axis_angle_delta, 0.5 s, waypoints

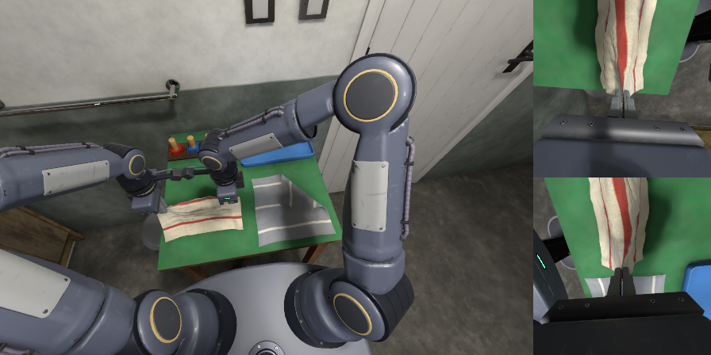R 371 46 109, 0 0 -100, 100 0 0, 2. L 371 246 108, 0 0 -100, -100 0 0, 2. Base. Camera 42 -10 699, 55 -8 -83, -15 -99 0

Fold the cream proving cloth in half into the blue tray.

right position: 0.0 0.0 0.0; rotation: -0.90 0.37 -0.22 0.2; gripper: 0.5
left position: 0.0 0.1 0.2; gripper: 0.3
base: 0.0 0.0 0.0
